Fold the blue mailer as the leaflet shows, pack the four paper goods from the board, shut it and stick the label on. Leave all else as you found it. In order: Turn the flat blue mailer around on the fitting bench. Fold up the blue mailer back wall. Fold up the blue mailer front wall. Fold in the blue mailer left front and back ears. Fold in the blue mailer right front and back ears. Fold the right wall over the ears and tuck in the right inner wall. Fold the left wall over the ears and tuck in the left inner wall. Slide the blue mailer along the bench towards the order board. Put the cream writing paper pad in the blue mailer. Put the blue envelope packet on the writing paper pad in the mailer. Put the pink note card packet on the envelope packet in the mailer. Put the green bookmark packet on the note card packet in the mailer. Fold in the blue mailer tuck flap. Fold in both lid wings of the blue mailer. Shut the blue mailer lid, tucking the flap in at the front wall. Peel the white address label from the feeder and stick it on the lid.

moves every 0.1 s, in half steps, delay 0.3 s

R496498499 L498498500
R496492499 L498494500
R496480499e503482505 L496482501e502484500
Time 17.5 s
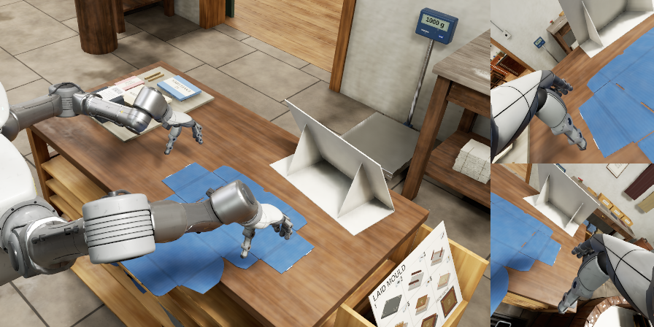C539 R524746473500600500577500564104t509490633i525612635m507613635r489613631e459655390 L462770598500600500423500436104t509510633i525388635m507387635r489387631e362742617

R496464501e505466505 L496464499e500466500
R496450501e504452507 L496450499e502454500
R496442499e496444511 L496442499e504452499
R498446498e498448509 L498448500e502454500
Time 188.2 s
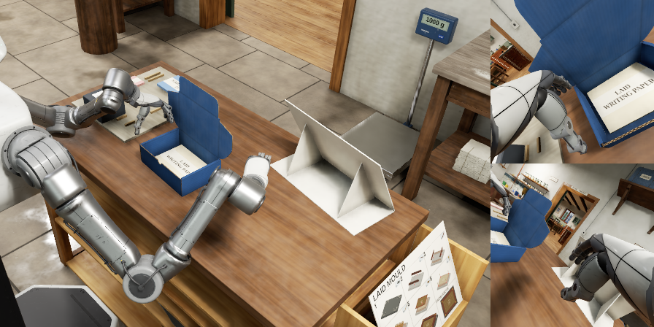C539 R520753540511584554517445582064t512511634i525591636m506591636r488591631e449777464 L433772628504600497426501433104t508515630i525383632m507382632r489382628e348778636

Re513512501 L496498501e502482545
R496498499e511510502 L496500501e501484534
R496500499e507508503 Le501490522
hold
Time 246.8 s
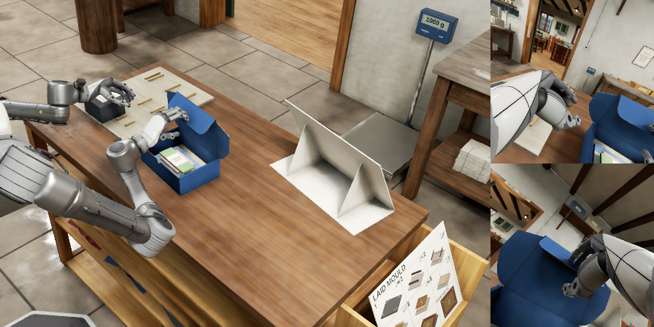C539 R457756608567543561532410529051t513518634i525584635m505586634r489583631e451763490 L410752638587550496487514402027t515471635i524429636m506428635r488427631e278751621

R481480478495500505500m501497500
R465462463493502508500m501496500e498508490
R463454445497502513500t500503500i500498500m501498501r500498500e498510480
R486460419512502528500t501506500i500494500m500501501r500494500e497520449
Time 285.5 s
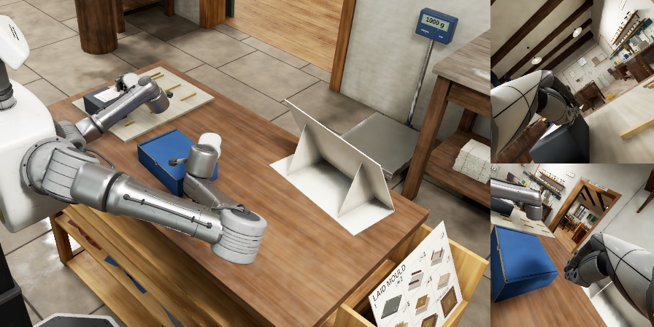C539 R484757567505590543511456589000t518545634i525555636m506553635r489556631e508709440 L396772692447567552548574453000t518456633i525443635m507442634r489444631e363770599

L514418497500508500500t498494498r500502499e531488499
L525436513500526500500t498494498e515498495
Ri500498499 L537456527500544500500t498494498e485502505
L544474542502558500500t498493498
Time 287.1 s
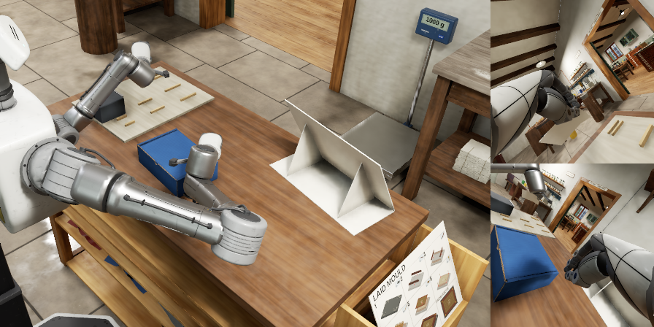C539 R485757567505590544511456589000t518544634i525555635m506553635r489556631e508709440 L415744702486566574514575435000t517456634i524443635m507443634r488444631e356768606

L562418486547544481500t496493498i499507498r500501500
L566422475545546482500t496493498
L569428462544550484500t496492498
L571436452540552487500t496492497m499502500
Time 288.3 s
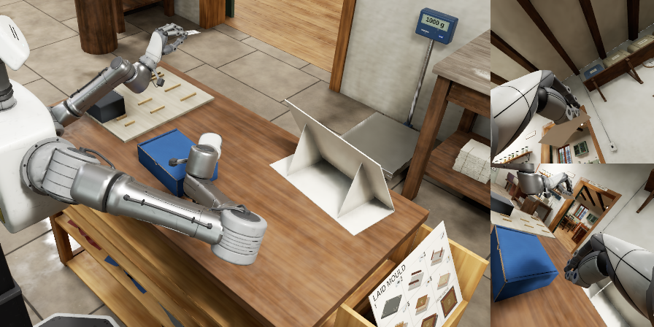C539 R484757567505590544511456589000t518544634i525555635m506553635r489556631e508709440 L456708676575499567504600497000t517457634i525444636m506444634r488445631e342766613

L524526396516558517500t496491497e531526456
L514528397514558517500t496491497
L505540401511556520500t496491497
L497546404510554525500t496491497
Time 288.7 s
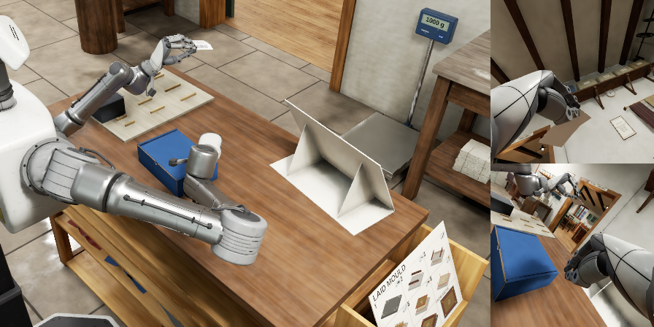C539 R485757567505590544511456589000t518544634i525555635m506553635r489556631e508709440 L465711654595499532498600509000t517457634i525444636m506444634r488445631e346771605

L490554408508552529500t496491497
L482558410509552531500t496491497
Ri500498499 L473564416507550533500t496491497e467472538
L466568419508548535500t496491497e468468542
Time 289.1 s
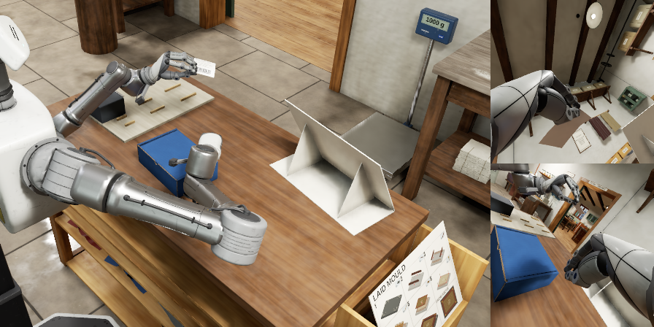C539 R484757567505590544511456589000t518544634i525555635m506553635r489556631e508709440 L467720632599514495488597520000t517457634i525444636m506444634r488445631e344772604

L459572427508546537500t496491497e470464541
R497500503 L452572433507544541500t496491497e474464541
R487510517 L444574441508542543500t496491497e476460540
R478522531i499497500 L441572447508540543500t496491497
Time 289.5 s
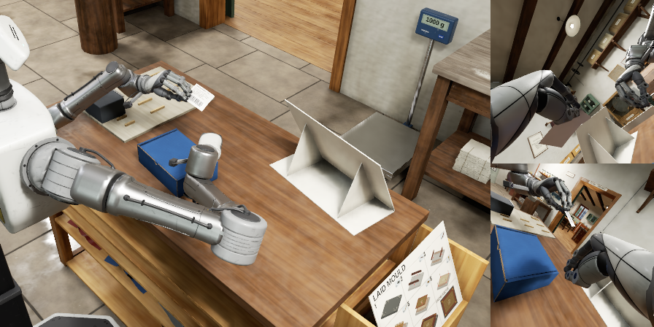C539 R484757567505590544511456589000t518545634i526555635m506553635r489556631e508709440 L461735613586537465474591532000t517457634i525444636m506444634r488445631e336767611

R474528541 L448560460506534538500t496491497
R476528540i499497499 L461544472506524527500t496491497
R483516524 L478522484503514516500t496491497
R492504508 L490506492t496491497m500503499
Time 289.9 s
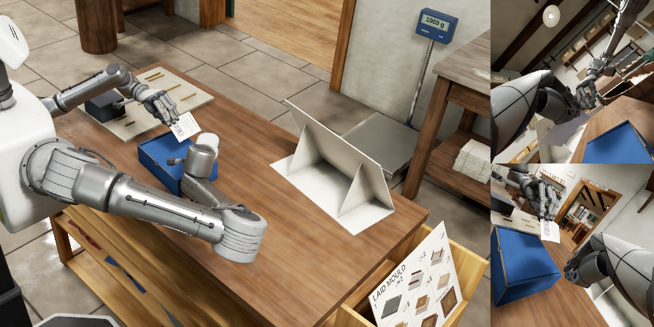C539 R482760571505590543511456589000t518545634i526555636m506553635r489556631e508712444 L449751601559560447460580546000t517457634i525444636m506444634r488445631e330760619

Lt496491497
Rt501504499 Lt496491497
Lt496490497
Rt501504499i500501500 Lt496490497m500502498
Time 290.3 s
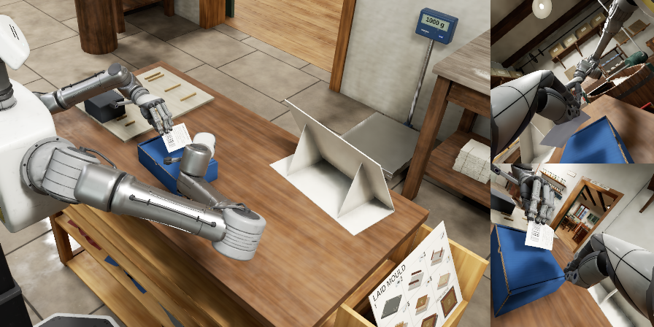C539 R479763576505590543510456589000t517543634i525553635m506553635r489556631e508718451 L445756598549566443457575551000t517457634i525444636m506444634r488445631e329757621

R500498498t501504499 L500498500t496490497
R502498498 L502498498t496491496m500503498
Rt501503499 Lt496491496
Lt496491497
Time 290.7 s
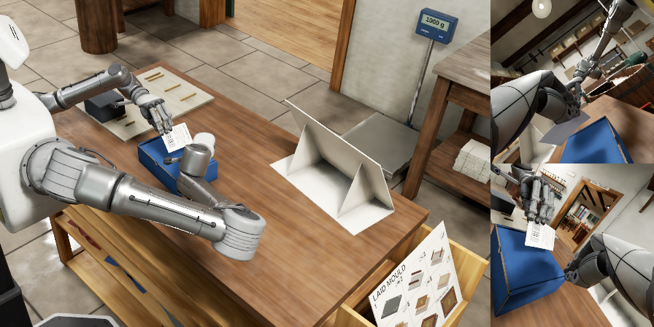C539 R479763576505590544511456589000t517543634i525553635m506553635r489556631e508718451 L445756598549567443457575551000t517456634i525444636m506444634r488445631e329757621

Lt496491497
Lt496490497
R495502505 L507506492t496490497
R488508519i501502500 L519520484500498500500t496490497
R482516539 L523530483500496500500t496490497
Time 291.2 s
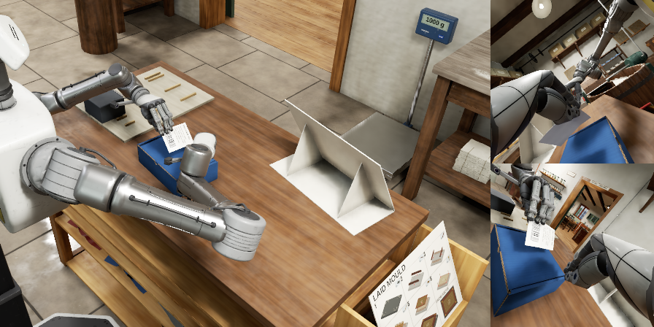C539 R480763576505590544511456589000t517542634i525552635m506553635r489556631e508718450 L445756598549567443457575551000t517457634i525444636m506444634r488445631e329757621

R476524559e497530568 L512534489t496491496
R473526561 L498532498t496491496
R474520551t501503499i500502500 L487528507t496491496
R482510529 L484526510t496490497
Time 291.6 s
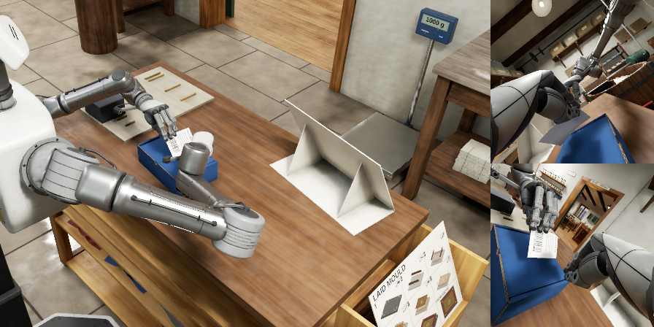C539 R477766582505590544511456589000t517542634i525552635m506553635r489556631e508721455 L449760595549567444456575550000t517456634i525444636m506444634r488445631e332759620

R492504510 L482526510t496490497
L484524510t496490497
Rt501502499i501502500 L484526510t496490497
L486528509t496490497
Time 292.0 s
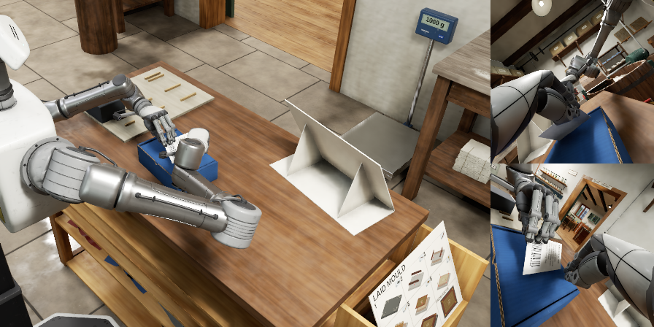C539 R473770591505590543510456589000t517542634i525553635m506553635r489556631e506726467 L447767597550566444456575550000t517457634i525444636m506444634r488445631e330762617

L488528509t496490497r501500500
L489526506t496490496
L493520504t496490496
L494512501t496491496e501496504
